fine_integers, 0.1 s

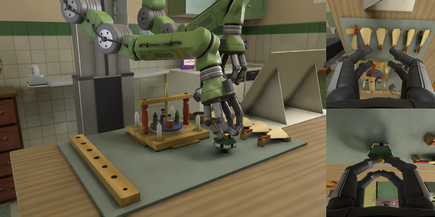R 655 59 67, 42 3 -91, -8 100 0, 11, tips 18 -13 146, 18 14 146, -18 6 142, -18 -5 142. L 478 227 173, 0 -7 -100, 100 0 0, 38, tips 18 27 147, 18 -27 147, -18 -27 147, -18 27 147. Base. Camera 1112 -437 309, -82 52 -25, 54 84 -1
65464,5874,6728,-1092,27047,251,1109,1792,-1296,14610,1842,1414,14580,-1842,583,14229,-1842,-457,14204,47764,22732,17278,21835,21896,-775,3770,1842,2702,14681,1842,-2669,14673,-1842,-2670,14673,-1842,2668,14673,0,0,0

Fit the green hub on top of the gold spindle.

65462,5886,6645,-1088,27045,252,0,1843,446,13715,1842,-930,13387,-1842,-857,13442,-1842,980,13418,47764,22728,17283,21840,21902,-777,3803,1842,2720,14706,1842,-2703,14680,-1842,-2704,14680,-1842,2702,14680,1,5,2
